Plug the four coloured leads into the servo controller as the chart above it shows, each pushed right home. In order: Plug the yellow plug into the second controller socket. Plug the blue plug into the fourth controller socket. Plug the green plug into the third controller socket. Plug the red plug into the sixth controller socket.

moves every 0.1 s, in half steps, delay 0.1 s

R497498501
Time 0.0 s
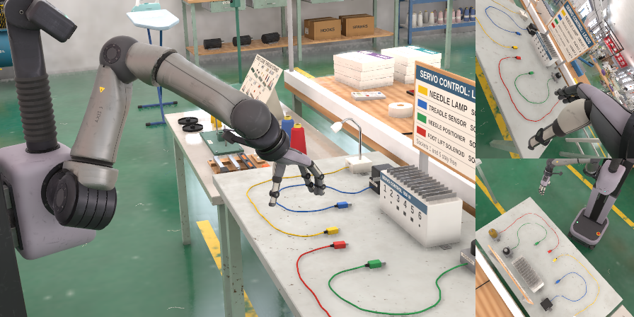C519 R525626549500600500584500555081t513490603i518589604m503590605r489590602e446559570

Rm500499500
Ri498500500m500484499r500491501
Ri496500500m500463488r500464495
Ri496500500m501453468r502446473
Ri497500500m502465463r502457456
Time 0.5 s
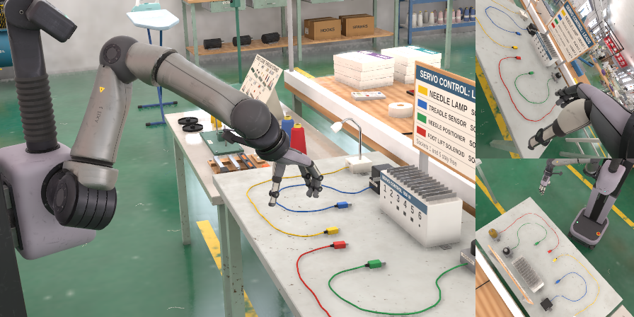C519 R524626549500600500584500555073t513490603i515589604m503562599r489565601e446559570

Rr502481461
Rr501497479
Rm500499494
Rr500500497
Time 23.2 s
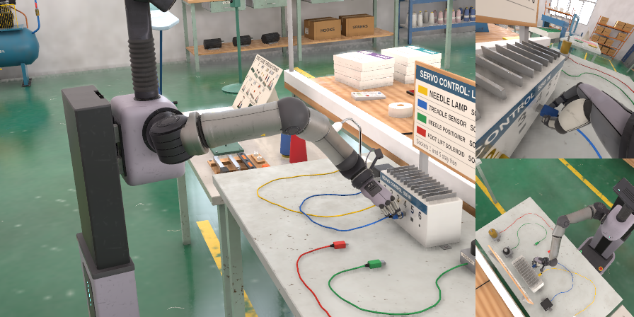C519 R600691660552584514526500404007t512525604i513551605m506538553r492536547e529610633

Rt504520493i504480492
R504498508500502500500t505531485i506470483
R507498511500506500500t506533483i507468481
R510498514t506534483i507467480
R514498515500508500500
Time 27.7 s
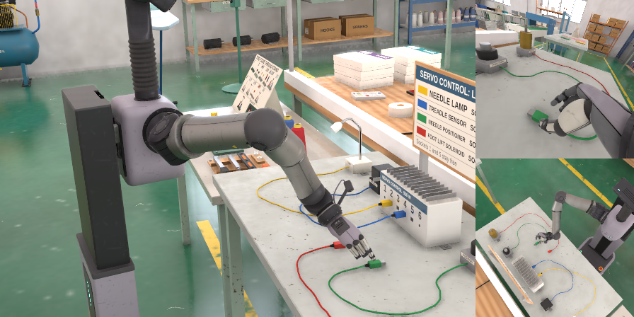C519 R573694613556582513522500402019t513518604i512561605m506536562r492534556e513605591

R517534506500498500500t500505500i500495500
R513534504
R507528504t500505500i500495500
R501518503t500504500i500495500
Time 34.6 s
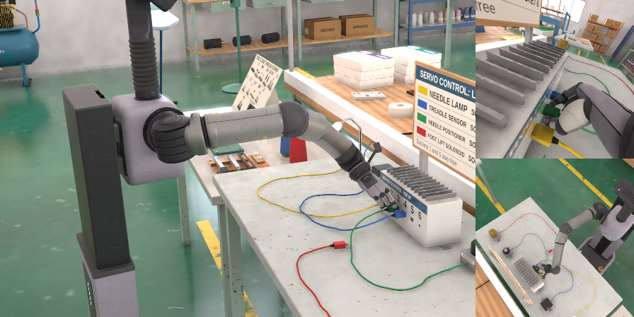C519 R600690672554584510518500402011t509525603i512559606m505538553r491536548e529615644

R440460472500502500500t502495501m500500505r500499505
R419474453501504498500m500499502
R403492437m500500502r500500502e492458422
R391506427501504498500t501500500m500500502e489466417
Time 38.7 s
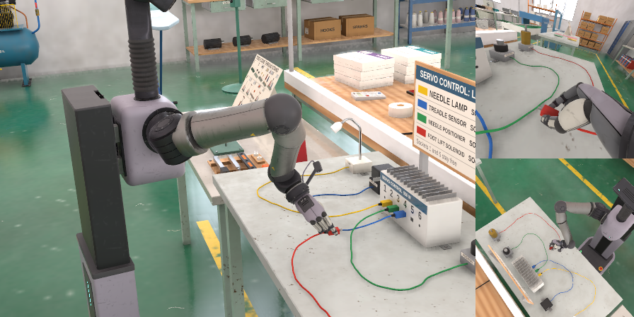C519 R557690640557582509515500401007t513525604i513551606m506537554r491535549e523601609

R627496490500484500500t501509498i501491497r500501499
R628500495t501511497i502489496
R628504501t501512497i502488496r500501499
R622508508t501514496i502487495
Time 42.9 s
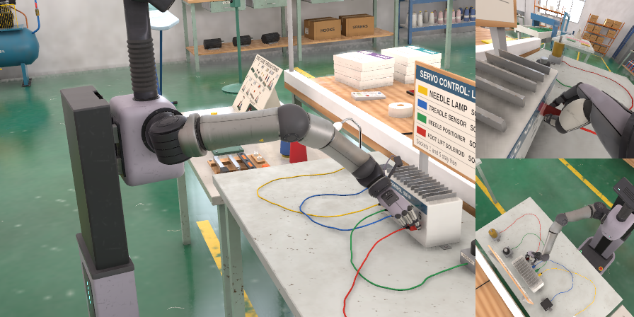C519 R608690642555583509517500402004t509529603i513552606m506538553r491536547e529613628

R504498506t504517494i504479492
R496498501t501499500i500499500m500500501
R496498499t501498500i499501499
Rt501497500i498501499
Rt501496500i499502499
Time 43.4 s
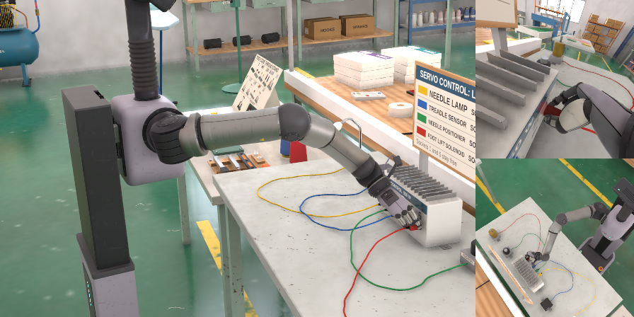C519 R608690643555583510518500402006t509528603i513555606m506538553r491536547e529612627

R494496500t501493501i499504500m500499502r500499502
R488486498t501494501i499504500m500499505r500499504
R480472496t502494501i500504500m500499506r500499504
R467456492t502488501i500510500m500499506r500499505
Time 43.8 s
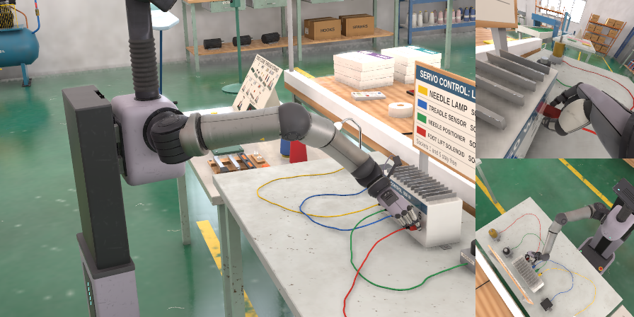C519 R608690643555583510518500402014t510522604i512559606m506537555r492535549e529612626

R453442489t502488501i501511500r500499504
R433434487i500508500m499500503r500499503
R419430484
R407426483m500500501r500500501e457440423
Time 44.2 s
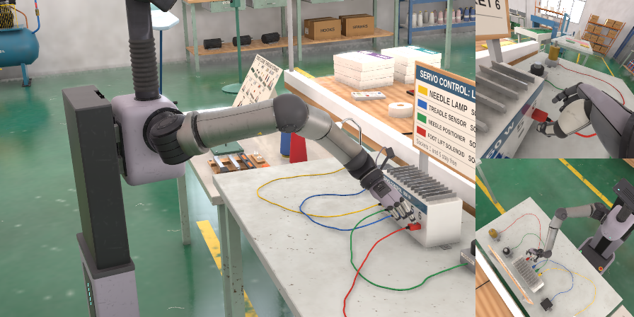C519 R602682641555583510518500402030t512510605i513570606m505536561r492534554e526604620

R399426480
R399426480499500502500
R403430481
R416440486
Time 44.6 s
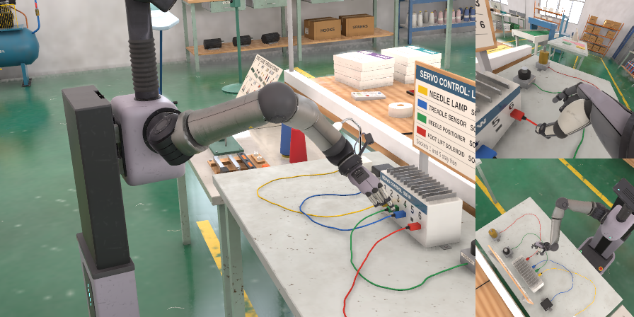C519 R587671638555583510519500402032t513508605i512570606m505536562r492534555e519594608

R432452489
R456470492
R476484496
hold
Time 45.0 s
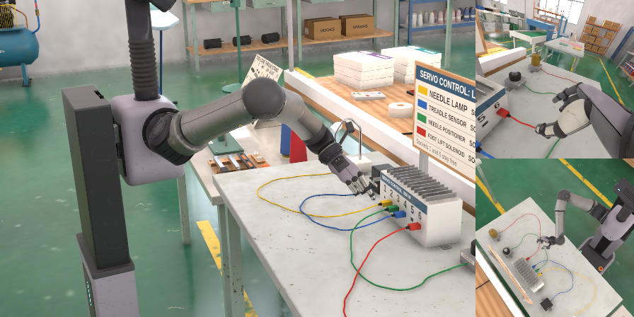C519 R575662635555583511519500402032t513508605i512570606m505536562r492534555e513590599

hold
hold
hold
hold
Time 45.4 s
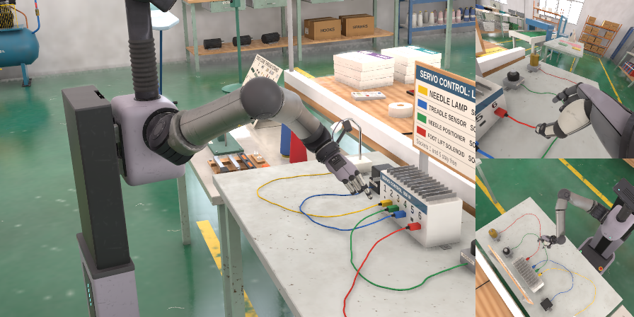C519 R574662635554583510518500402032t513508605i512570606m505536562r492534555e512590599

R499498502
hold
hold
hold
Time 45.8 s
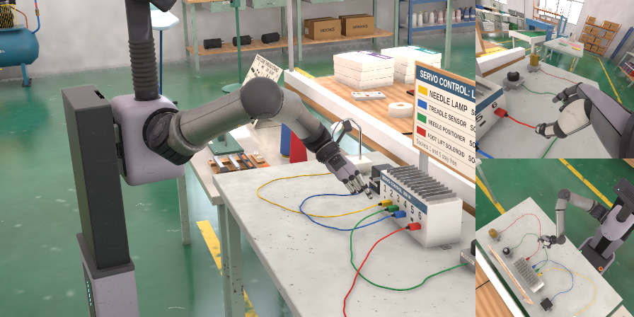C519 R574662635555583510518500402032t513508605i512570606m505536562r492534555e512590599

hold
hold
hold
hold
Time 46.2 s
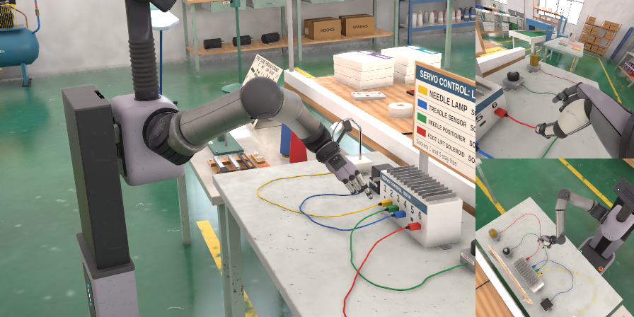C519 R574662635554583510518500402032t513508605i512570606m505536562r492534555e512590599

done
